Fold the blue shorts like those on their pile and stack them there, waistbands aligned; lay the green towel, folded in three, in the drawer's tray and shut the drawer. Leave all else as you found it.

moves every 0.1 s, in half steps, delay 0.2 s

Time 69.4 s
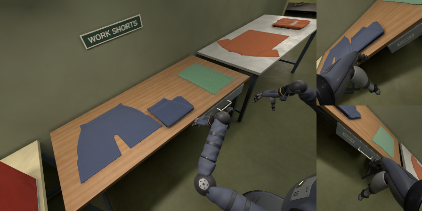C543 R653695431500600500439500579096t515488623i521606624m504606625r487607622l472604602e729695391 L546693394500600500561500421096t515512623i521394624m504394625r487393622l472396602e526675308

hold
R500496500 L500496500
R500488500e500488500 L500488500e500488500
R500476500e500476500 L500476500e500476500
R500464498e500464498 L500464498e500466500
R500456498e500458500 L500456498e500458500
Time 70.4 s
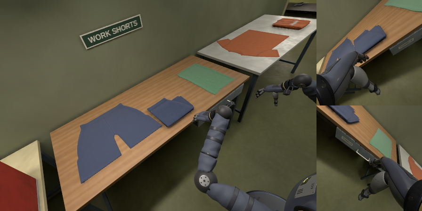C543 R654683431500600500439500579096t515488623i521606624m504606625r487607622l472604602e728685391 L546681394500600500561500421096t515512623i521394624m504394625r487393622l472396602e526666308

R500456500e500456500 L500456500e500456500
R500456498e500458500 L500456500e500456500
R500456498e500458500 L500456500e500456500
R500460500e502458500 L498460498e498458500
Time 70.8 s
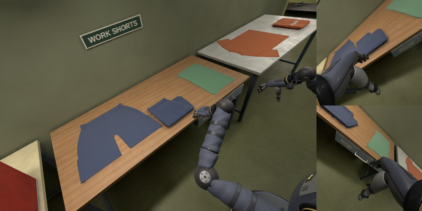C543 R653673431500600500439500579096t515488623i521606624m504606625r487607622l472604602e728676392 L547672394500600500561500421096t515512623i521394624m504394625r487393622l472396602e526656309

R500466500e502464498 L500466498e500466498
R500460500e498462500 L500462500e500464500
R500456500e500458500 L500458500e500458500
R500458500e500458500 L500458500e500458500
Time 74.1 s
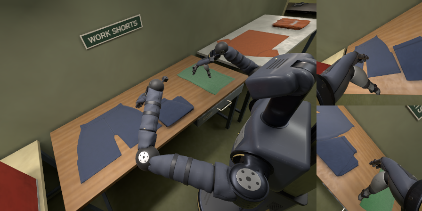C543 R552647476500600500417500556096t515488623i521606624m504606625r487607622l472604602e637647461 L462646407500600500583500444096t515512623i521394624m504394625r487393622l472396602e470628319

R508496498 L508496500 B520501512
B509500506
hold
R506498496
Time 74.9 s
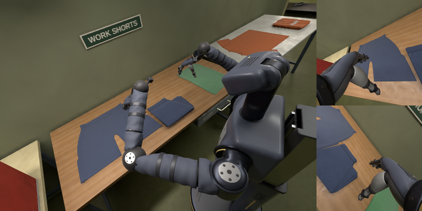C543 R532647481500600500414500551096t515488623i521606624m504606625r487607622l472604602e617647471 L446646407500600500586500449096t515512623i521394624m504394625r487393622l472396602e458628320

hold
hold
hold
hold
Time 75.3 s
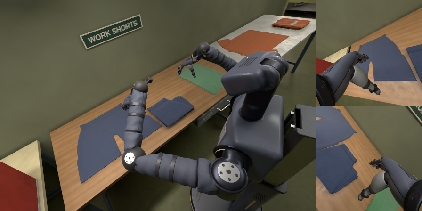C543 R532647481500600500414500551096t515488623i521606624m504606625r487607622l472604602e617647471 L446646407500600500586500449096t515512623i521394624m504394625r487393622l472396602e458628320

B501500501
B507500505
B517500511
B529500517
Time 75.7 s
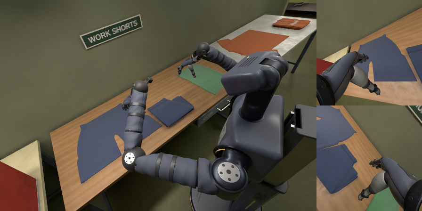C543 R532647481500600500414500551096t515488623i521606624m504606625r487607622l472604602e616647471 L446646407500600500586500449096t515512623i521394624m504394625r487393622l472396602e458628320

B538501523
L492506502 B547501529
R494500500 B554502534
L498500498 B560502537
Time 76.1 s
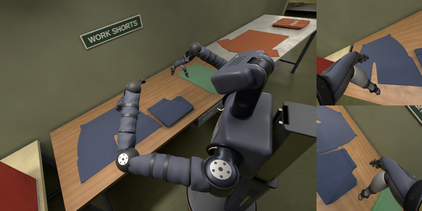C543 R516647483500600500412500547096t515488623i521606624m504606625r487607622l472604602e601647478 L433645406500600500588500453096t515512623i521394624m504394625r487393622l472396602e450628319

B564502540
B568502541
B569503544
B569503545
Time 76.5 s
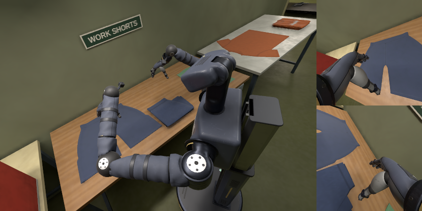C543 R478647487500600500407500537096t515488623i521606624m504606625r487607622l472604602e563647491 L404646401500600500593500463096t515512623i521394624m504394625r487393622l472396602e430628316

B567503542
B564502539
B559502536
B553502533
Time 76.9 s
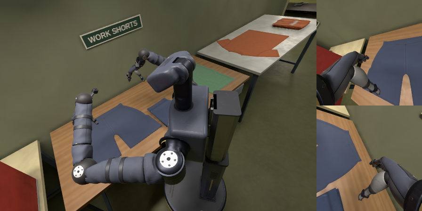C543 R432647485500600500403500525096t515488623i521606624m504606625r487607622l472604602e516647500 L371646390500600500597500476096t515512623i521394624m504394625r487393622l472396602e408628310

B545502529
B536501522
R506498498 B526501515
L508496502 B516501509
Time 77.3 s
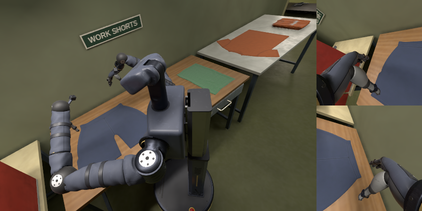C543 R397647480500600500401500515096t515488623i521606624m504606625r487607622l472604602e480647504 L346646380500600500599500486096t515512623i521394624m504394625r487393622l472396602e391628303

R508498502 B507500504
hold
hold
hold
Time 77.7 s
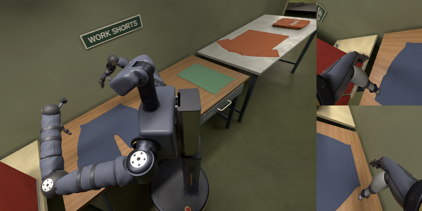C543 R386647478500600500401500512096t515488623i521606624m504606625r487607622l472604602e468647504 L338646376500600500599500488096t515512623i521394624m504394625r487393622l472396602e385628301

hold
hold
hold
hold
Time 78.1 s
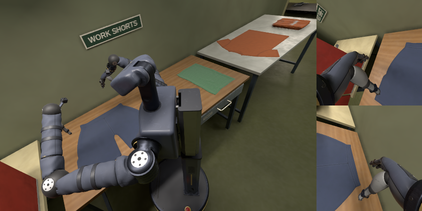C543 R387647478500600500401500512096t515488623i521606624m504606625r487607622l472604602e468647504 L339646376500600500599500488096t515512623i521394624m504394625r487393622l472396602e385628302

R488502493500498500500t500505501i500496501m500495500r500495500l500497502 L504506492500508500500t500495501i500504501m500505500r500505500l500503502
R475504486500494500500t500512501i500488501m500488500r500488500l500491505 L507514486500516500500t500489501i500512501m500512500r500512500l500509505
R465506482500494500500t500512501i500487501m500488500r500488500 L507522482500520500500t500488501i500513501m500512500r500512500
R463508482500494500500t500512500i500489500m500488500r500488500l501491504 L507522480500522500500t500487500i500511500m500512500r500512500l501509504
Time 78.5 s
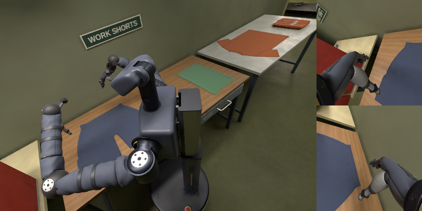C543 R386647478500600500401500511096t515489623i521604625m504605625r487605622l472604603e467647504 L339646376500600500599500487096t515511623i521396625m504395625r488395622l472396603e386629300

R463510482500492500500t500512500i500489500m500488500r500488500l501490503 L509522481500526500500t500488500i500511500m500512500r500512500l501510503
R461510482500492502500t500512500i500489500m500488500r500488500l500489502 L509522479500528500500t500488500i500511500m500512500r500512500l500511502
R457512479500492502500t500511500i500489500m500489500r500489500l500488501 L509526479500528500500t500489500i500511500m500511500r500511500l500512501
R455514477500490500500t500510500i500496500m500498500r500495500l500495500 L509528477500528500500t500489500i500504500m500502500r500505500l500505500
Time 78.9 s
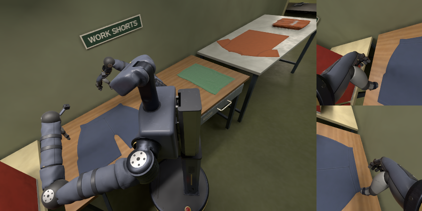C543 R378649474501600500400501506067t515506624i521588626m504588625r488588622l473591609e458650501 L340651372500600500595500470067t515494624i521412626m504412625r488412622l473409609e387633293

R455516477500490500500t500501500i500498500m500497500r500498500 L511528477500530498500t499500500i500502500m500502500r500502500
R455518477500490500500t500505499i500494499m500497499r500499500l500499500 L512528475502532500500t500495499i500505499m500503499r500502500l500501500
R455520477500490500500t501520496i500486498m500491499 L511530477502532500500t502480496i500514498m500509499
R453520477500490502500t500504500i500497500m500499500r500499500 L510532475500534500500t501496500i500503500m500501500
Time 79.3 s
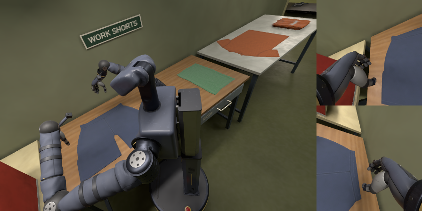C543 R369652470500600500400500499047t515517625i521579626m504580625r488579622l473581609e450653497 L342656367500600500587500451047t515483625i521421626m504420625r488421622l473419609e390638285

R451522477500490502500t500493501i500505501 L509532477500536500500t500507501i500495501m500499501
R451524477500490500500 L509532477500536500500
R453526475500488500500m500501500 L509532477500536498500
R453528475500488502500 L509534477500536498500
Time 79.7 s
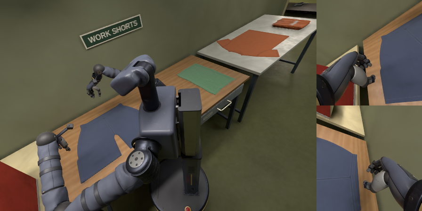C543 R359657465500600500400500491037t515523624i521573625m504576625r488578622l472580609e442656493 L345663362499600500572500430037t516477624i521427625m504424625r488423622l472420609e394643277

R453530477500488502500 L509536477500536500500
R453530479500488500500 L509534477500538500500e515512481
R455530479502488500500 L507534476500538500500e513510485
R455530477502490502500 L507534478500538500500
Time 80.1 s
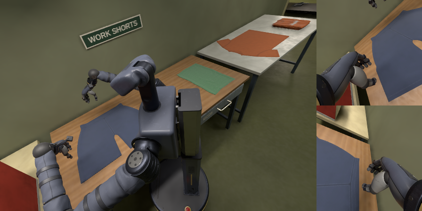C543 R349663460500600500402500483045t515517624i521576626m504577625r488578622l472580609e435658487 L347670357500600500551500414045t515483624i521423626m504423626r488423622l472420609e398647272

R457532477500490502500 L507536480500538500500
R457534479500488502500 L507534480500538500500
R459534480500488500500 L507534482500538500500
R461534480500490500500 L507534482500538500500
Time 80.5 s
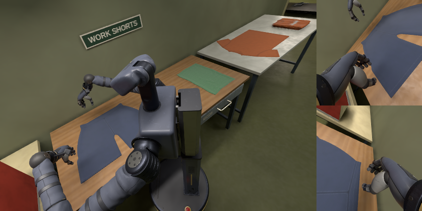C543 R339669455500600500403500474045t515517624i521576626m504577625r488578622l472580609e429659481 L348678352500600500525500403045t515483624i521423626m504423626r488423622l472420609e400650270

R461534482500490502500 L507534482500536500500
R463536482500490502500 L505532482500536500500
R467538482500492500500 L505532484500536500500
R467540484500492500500 L505532486500536500500
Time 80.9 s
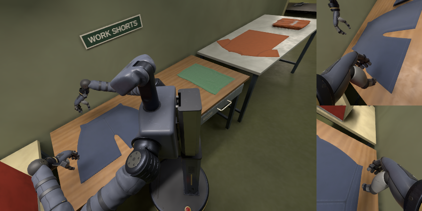C543 R330677451500600500406500466045t515517624i521576626m504577625r488578622l472580609e423660475 L350685348500600500498500400045t515483624i521423626m504423626r488423622l472420609e401653270

R469542484500492502500 L505530486498534500500
R471542484500492502500 L505528486498532500500
R473540486500492500500 L505528486500530500500
R473538486500492500500 L503526488500530500500
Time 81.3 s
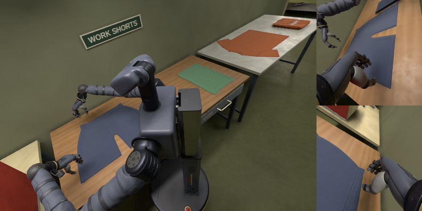C543 R323685448500600500408500460045t515517624i521576626m504577625r488578622l472580609e419661469 L351692345500600500472500404045t515483624i521423626m504423626r488423622l472420609e400655274

R475538486500494502500 L503526490500528500500
R479538489500494500500 L503524490500526500500
R481536491500494500500 L503524490500526500500
R481532491500494502500 L502520492498524500500
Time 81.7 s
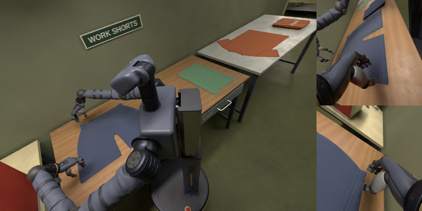C543 R317694445500600500411500455045t515517624i521576626m504577625r488578622l472580609e415661463 L351698343500600500451500413045t515483624i521423626m504423626r488423622l472420609e399657277

R483532491500494502500 L500518492498522500500
R486526493 L500516494500518500500
R492516496500498500500 L500510498500510500500
L502504498
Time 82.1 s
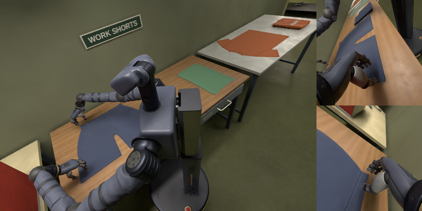C543 R313701443500600500413500451045t515517624i521576626m504577625r488578622l472580609e411660458 L352702341500600500437500423045t515483624i521423626m504423626r488423622l472420609e397658281

hold
hold
hold
hold
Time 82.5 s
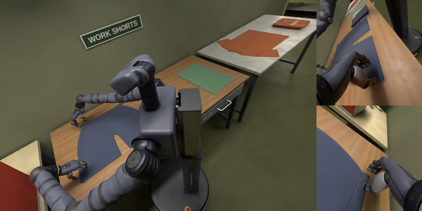C543 R312703442500600500413500450045t515517624i521576626m504577625r488578622l472580609e410659456 L352704340500600500433500426045t515483624i521423626m504423626r488423622l472420609e397658281

R500500502
hold
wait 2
R498508500500498500500 L498508500500502502500
R496520498 L496518498e496498502
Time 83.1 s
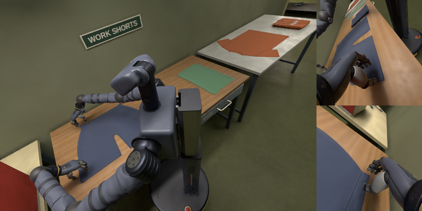C543 R312703443500600500413500450045t515517624i521576626m504577625r488578622l472580609e410659456 L352704340500600500433500426045t515483624i521423626m504423626r488423622l472420609e397658281

R494526496502496500500 L496526496498502502500
R492528498502496500500 L494528496498502502500
R492526500 L494528496498502502500
R494522498500498500500 L496522498
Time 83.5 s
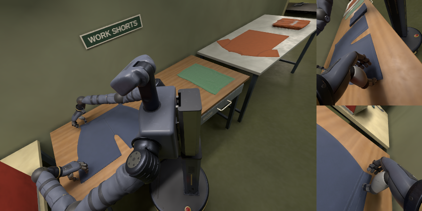C543 R311708442500600500414500448045t515517624i521576626m504577625r488578622l472580609e409659454 L351708340499600499432499427045t515483624i521423626m504423626r488423622l472420609e397658282

R496512498 L498512498
R498504500
L500500500
hold
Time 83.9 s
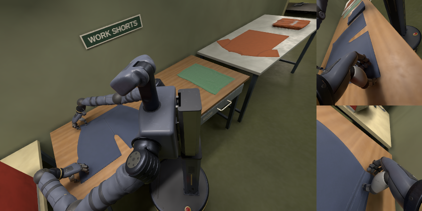C543 R310712442500600500415500447045t515517624i521576626m504577625r488578622l472580609e407657450 L350712339499600498432498427045t515483624i521423626m504423626r488423622l472420609e397659283

hold
R500502500 L500502500
R502506500 L500506500
R500508500 L500508500
R500508500 L500508500
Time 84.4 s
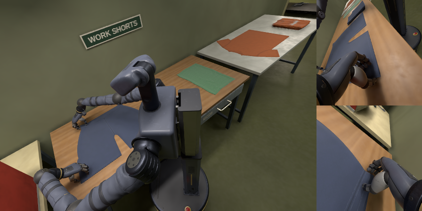C543 R310712442500600500415500448045t515517624i521576626m504577625r488578622l472580609e407657450 L350712339498600498432498427045t515483624i521423626m504423626r488423622l472420609e397659283

R500506500 L500510500
R500508500
R500508500
R500510500 Li500499500m500499500
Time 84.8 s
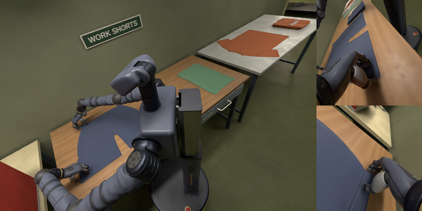C543 R310713442500600500415500447045t515517624i521576626m504577625r488578622l472580609e407657450 L350713339498600499432498427044t515483624i521424625m504424625r488423622l472420609e397660284

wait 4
Lm500498501
hold
Li500498500
hold
hold
R502510502t500505500i500494499m500495500r500495500l500496500 L500508500t500495500i500504500m500504500r500505500l500504500
Ri500494500 L502508500
